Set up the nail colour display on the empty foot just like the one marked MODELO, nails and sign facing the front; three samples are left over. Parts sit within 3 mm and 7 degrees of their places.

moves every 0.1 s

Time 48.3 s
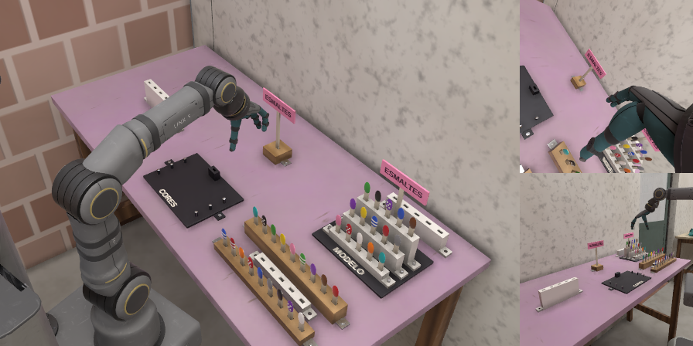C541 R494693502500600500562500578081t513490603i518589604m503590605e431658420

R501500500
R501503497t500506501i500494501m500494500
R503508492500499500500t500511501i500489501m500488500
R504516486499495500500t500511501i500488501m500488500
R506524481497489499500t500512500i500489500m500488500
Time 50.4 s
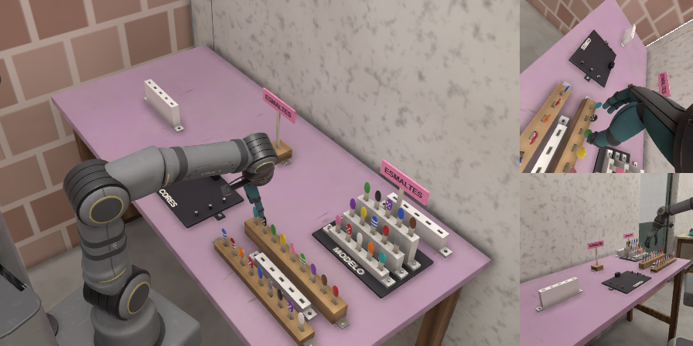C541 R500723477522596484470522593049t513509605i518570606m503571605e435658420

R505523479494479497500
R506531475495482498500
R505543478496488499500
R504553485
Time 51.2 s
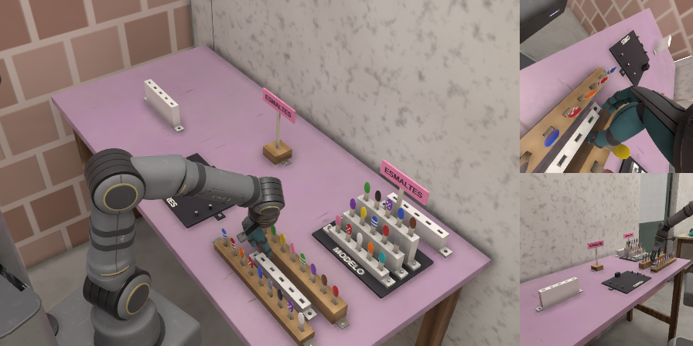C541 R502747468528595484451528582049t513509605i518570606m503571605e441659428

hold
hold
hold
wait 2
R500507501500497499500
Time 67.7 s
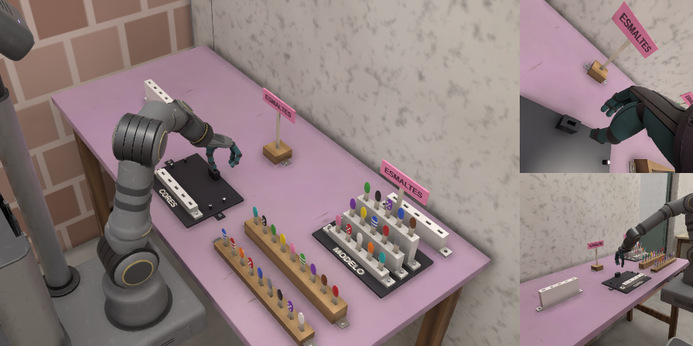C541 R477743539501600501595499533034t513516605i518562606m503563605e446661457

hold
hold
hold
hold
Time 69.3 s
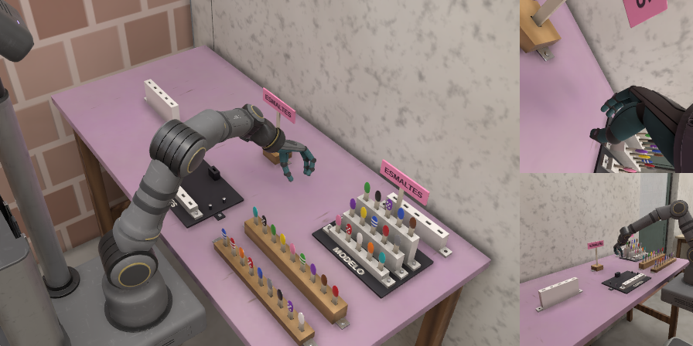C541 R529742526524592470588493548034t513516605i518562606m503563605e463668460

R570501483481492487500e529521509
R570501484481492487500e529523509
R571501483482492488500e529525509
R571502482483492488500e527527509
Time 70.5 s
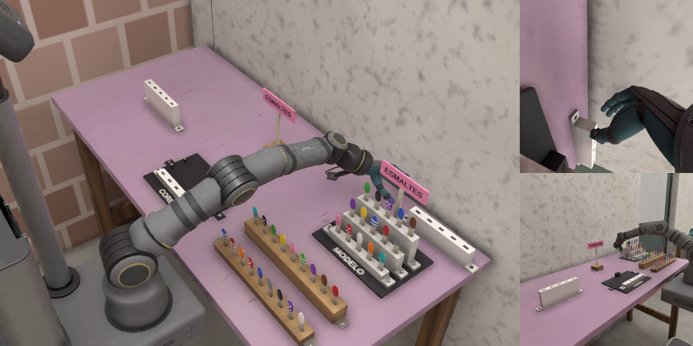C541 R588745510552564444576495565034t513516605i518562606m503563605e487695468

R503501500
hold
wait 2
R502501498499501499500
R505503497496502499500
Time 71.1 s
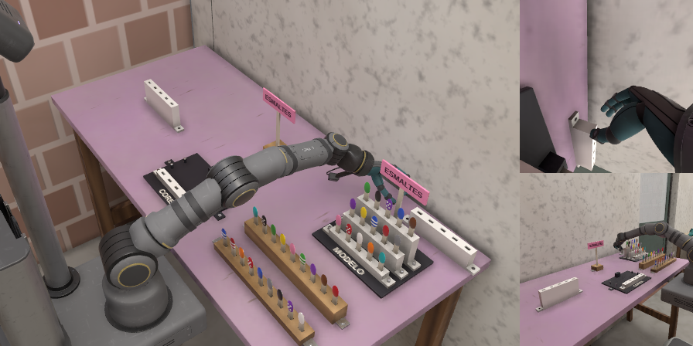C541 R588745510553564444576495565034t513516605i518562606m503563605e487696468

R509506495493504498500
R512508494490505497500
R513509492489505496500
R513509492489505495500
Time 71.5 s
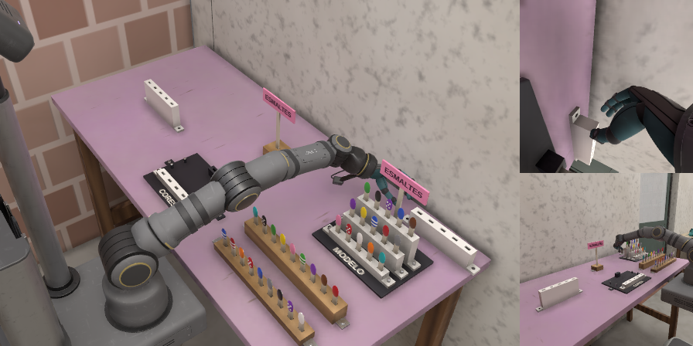C541 R592747508551557436579499562034t513516605i518562606m503563605e489703472

R513508489492504496500
R513507486t500504500i500496500m500497500
R513505484498501499500t500506500i500494500m500495500
R511503485t500506500i500494500m500495500
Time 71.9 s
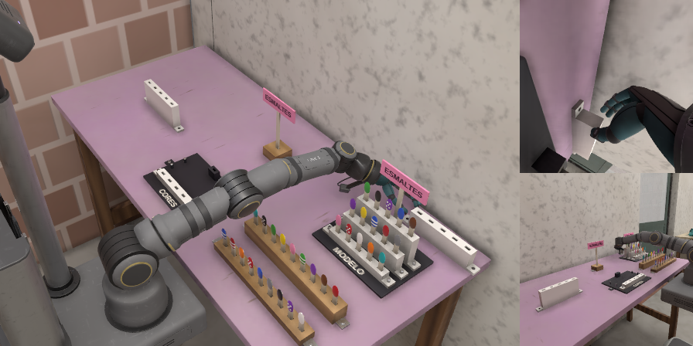C541 R596749504551550430581500559029t513519605i518559606m503560605e490710474

R507502490t500506500i500494500m500495500
Rt500505500i500494500m500495500
R501500498t500500499i500499500m500495500
Rt500502499i500497499m500499500
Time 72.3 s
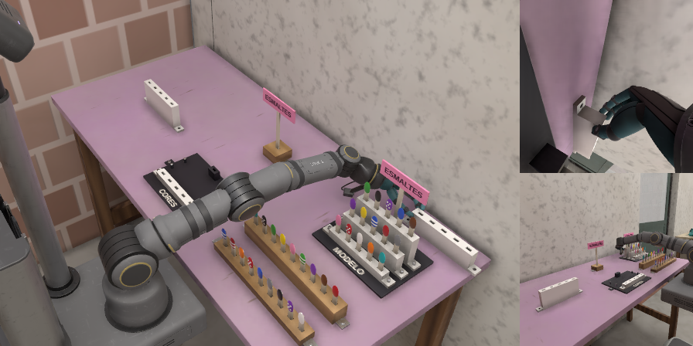C541 R598750502551550430581500559022t513521605i518555606m503555606e490711473

Rt501507498i500495498
Rt501512497i500492498m500499499
R497500504t501515497i499491498m500497499
R493500509t501514497
R486500517t501513497m500497499
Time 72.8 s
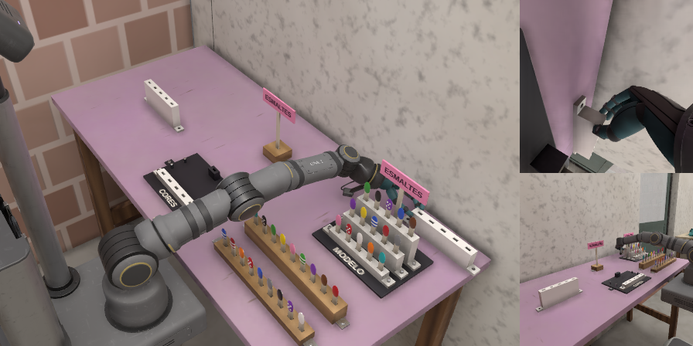C541 R597750503551550430581500559020t512523605i517555606m503555605e490711473

R480500524
R475500529i500490497
R473500531
R473499531
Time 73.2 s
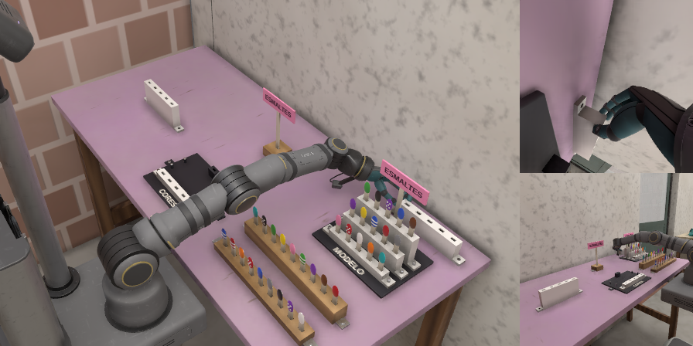C541 R591750510551550430581500559020t512523605i517555606m503555605e487709477

R473500531
R474500531
R475500530
R479500525
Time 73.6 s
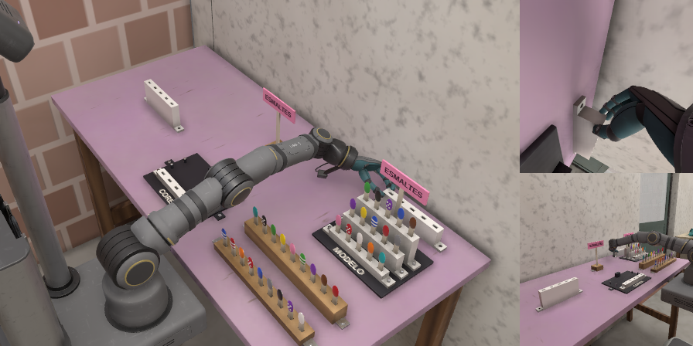C541 R582750521551550430581500559020t512523605i518555606m503555605e484709482

R484500519t501509498i500493498
R490500511t500503499i500498499m500499499
Rt500499500i500501500m500501500
R499499501t500499500i500501500m500502500
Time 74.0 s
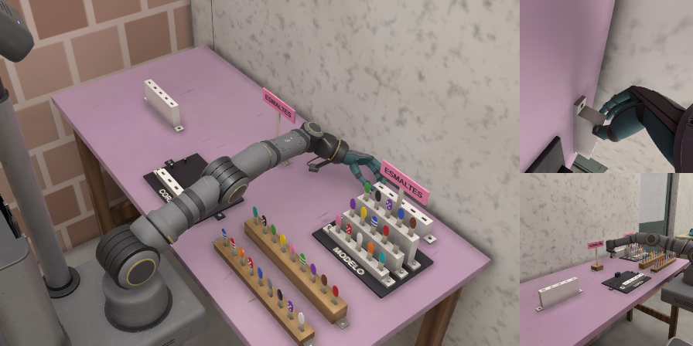C541 R577750526551550430581500559022t512522605i518555606m503556605e482710485

R500499500t500499500i500502500m500502500
Rt500498500i500502500m500503500
Rt500495500i500507500m500506500
Rt501494500
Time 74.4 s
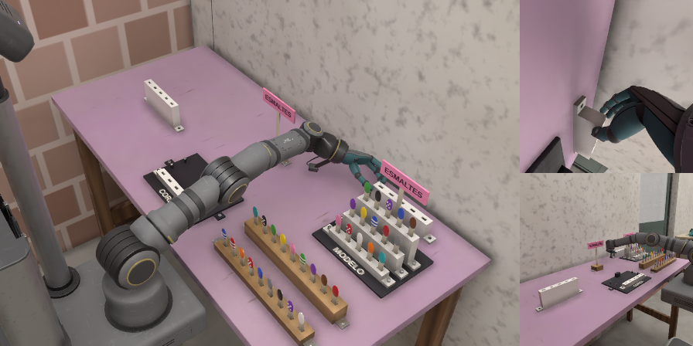C541 R577750527551550430581500559030t512518605i518560606m503561605e482710485

Rt501496500
Ri500501499
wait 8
R500498499
R500492499
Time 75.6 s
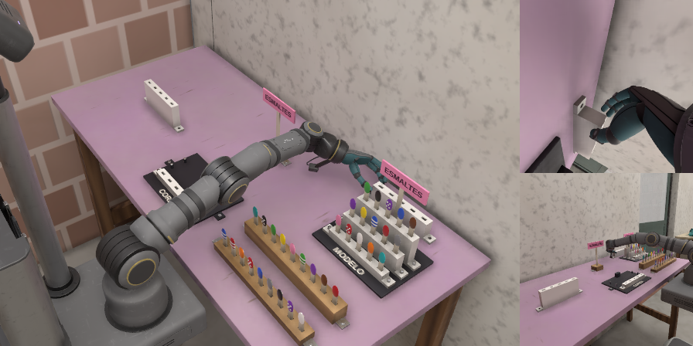C541 R577750526551550430581500559035t513516605i518563605m503563605e482710485

R502484497
R510480489503499501500e507486487
R519481478506497502500
R528488465511495504500
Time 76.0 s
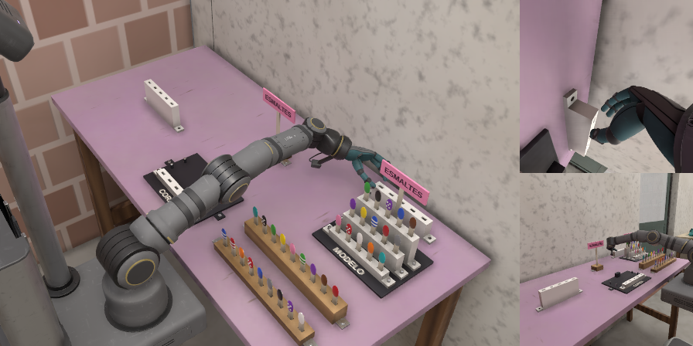C541 R580745524551552432580500560035t513516605i518563605m503563605e483706482

R531493457514493505500
R526500460513494504500
R519503468509495503500
R510504482
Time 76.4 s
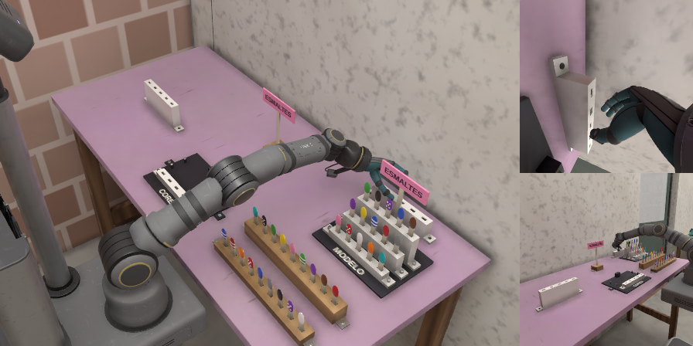C541 R588744512553563443576495564035t513516605i518563605m503563605e487697470

R505502491502499501500
hold
hold
hold
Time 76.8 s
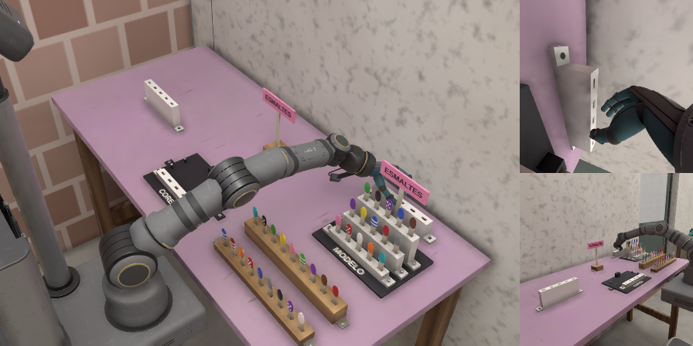C541 R589745510553564444576494565035t513516605i518563605m503563605e488696468

R500506499
R500513499t500504500i500498500m501497500
R500519499t500506500i500496500m501495500
R500519500t500506500m500495500
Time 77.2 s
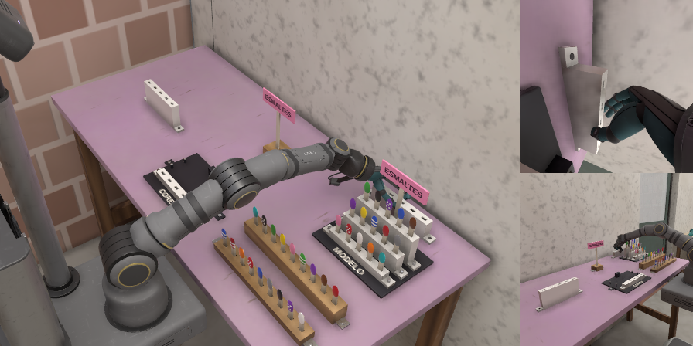C541 R589748510553564444576494565030t513518605i518561605m504561605e488697468

R500514500t500505500i500496500m500495500
Rt500505500i500496500m500495500
Rt500500499i500496500m500495500
Rt500499500i500496501m500500499
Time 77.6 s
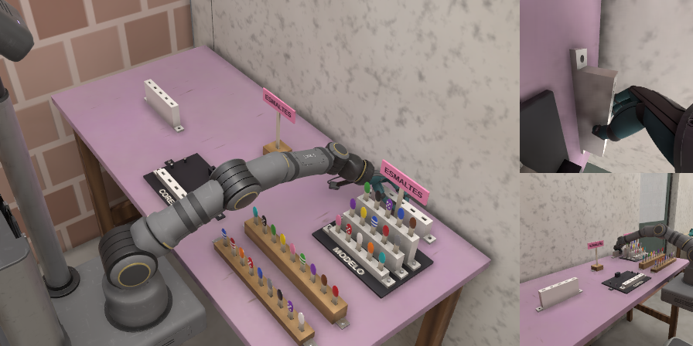C541 R589752510553564444576494565022t512521605i518556605m503556606e488698469

R500500499t501504499i500499500m500498499
R499499499t501512498i500497499m500497499
R497494501t502517496i500493498m500495499
R492489506t502517495i499492497m500494498
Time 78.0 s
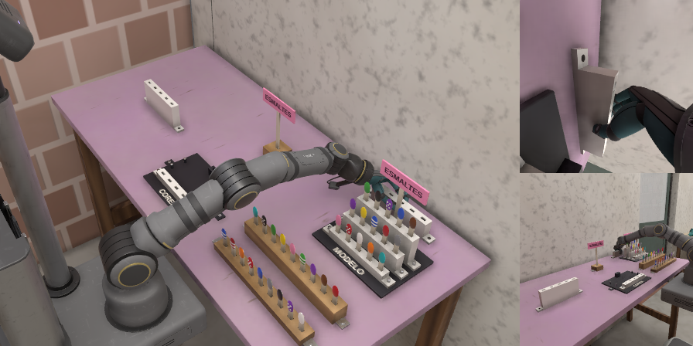C541 R589751510553564444576494565020t513524605i518556606m503556606e488698469

R478486516i499490497m500493498
R462486527e486480505
R449487535t500515496
R443488540501499500500
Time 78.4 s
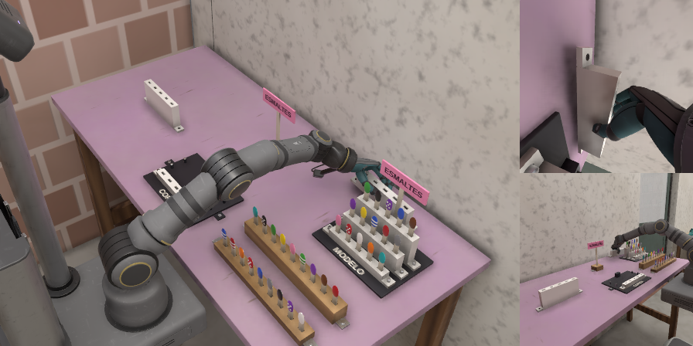C541 R580748517553564445576494565019t513524604i517556605m503556606e484692470

R441488540
R439489540501499500500
R438489536500499500500
R436490530
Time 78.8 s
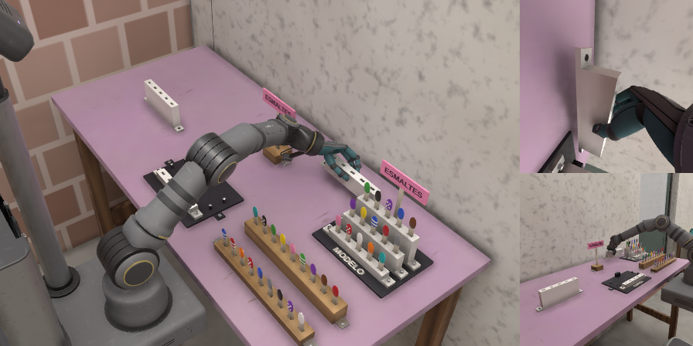C541 R558744531554564446575493566019t513524605i517556605m503555606e477686474

R433491521
R430492512500501501500e476478499
R428492505499502501500
R428492502
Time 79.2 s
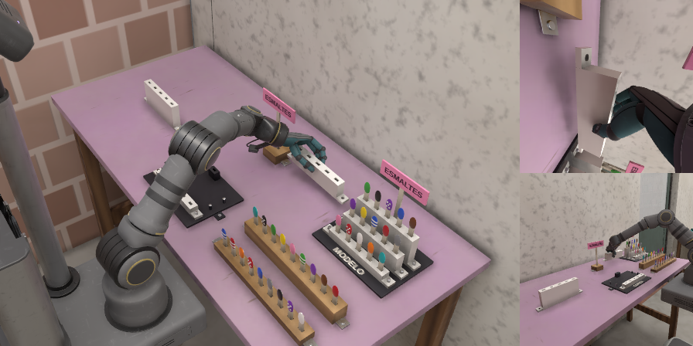C541 R535741536554565446575494566019t513524605i517556605m503555606e469679475

R428492499498503501500
R428493498
R428495497498502501500
R428496497
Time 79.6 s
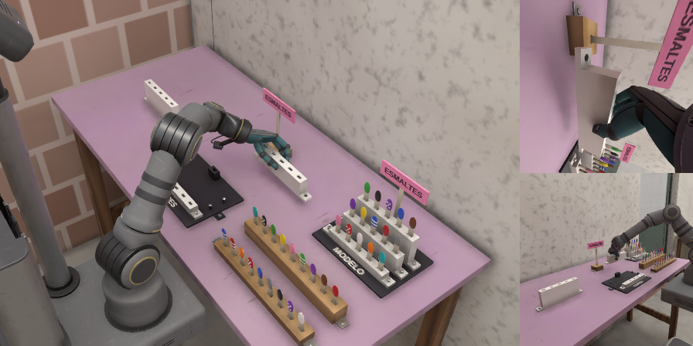C541 R512739535552564444576495565019t513524605i517556605m503555606e460673474

R428498497
R427499497499501501500t499515495
R427499497e483497506
R427500498
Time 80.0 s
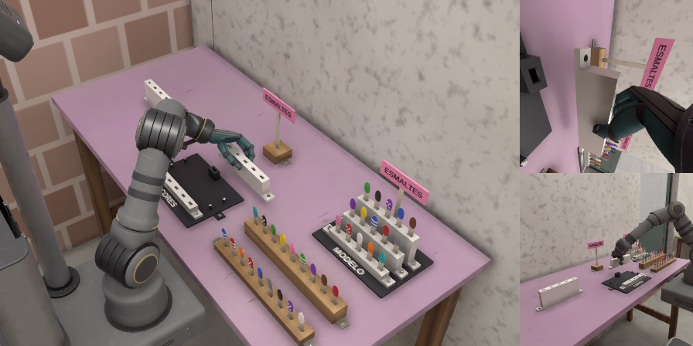C541 R488739535552564443576495564019t512524605i517555605m503555606e453670474

R428501499
R428502500
R429503501
R433505502499501501500
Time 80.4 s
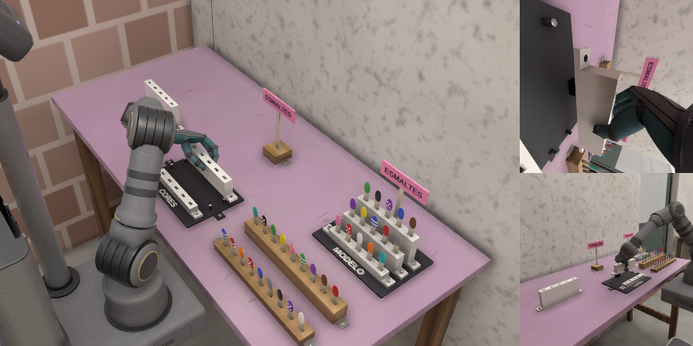C541 R464740535552564443576496564019t512524605i517555605m503555606e448671478

R450509501
R469512501
R487510500500501500500
hold
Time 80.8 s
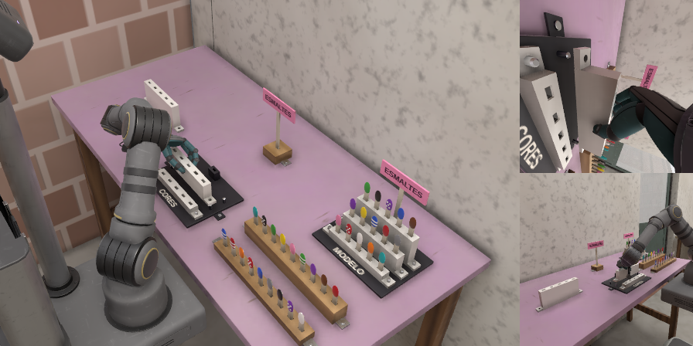C541 R454743535551564442577496564019t512524605i517555605m503555606e444674484

hold
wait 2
R500500499499500500500
R500502499498500498500
R501504500
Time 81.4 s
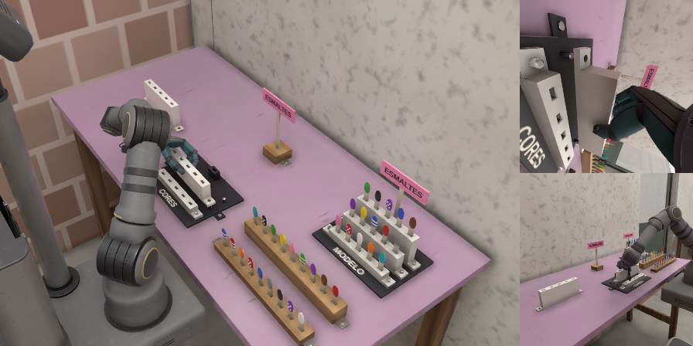C541 R453744535551562441577496563019t512524605i517555605m503555606e444674484

R501506500498500498500
R501506500
R501507499
R501507499
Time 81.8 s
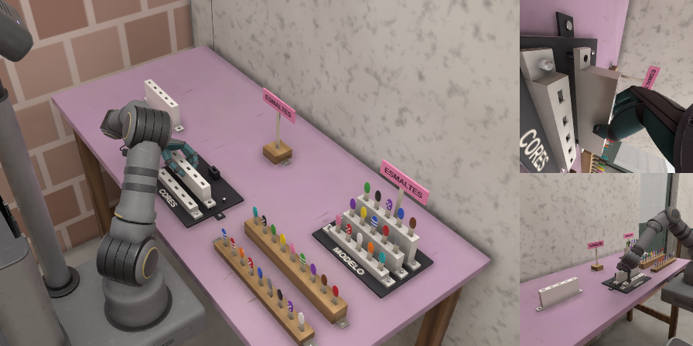C541 R453746535552561440577496563019t512524605i517555605m503555606e444676486

R501507499
R501507499
R501507499
R501507499
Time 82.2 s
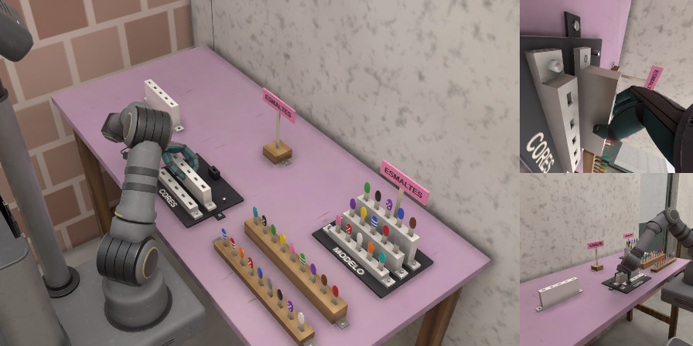C541 R454748535552561440577496563019t512524605i517555605m503555606e444677487

R500507500
hold
R500502500
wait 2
R501499499t501511497i500494498m501495498
R501498499t500503500i500498500m500499500
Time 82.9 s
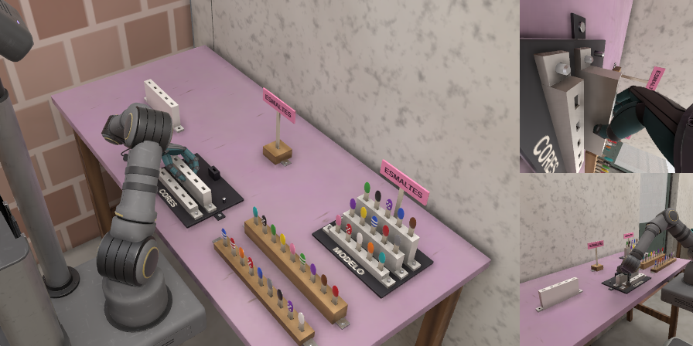C541 R453750535552561440577496563020t512524605i517555605m503556606e444678488

Rt500499500i500501500m500501500
Rt500499500i500501500m500501500
Rt500498500i500502500m500502500
Rt500498500i500502500m500502500
Rt500494500i500506500m500506500
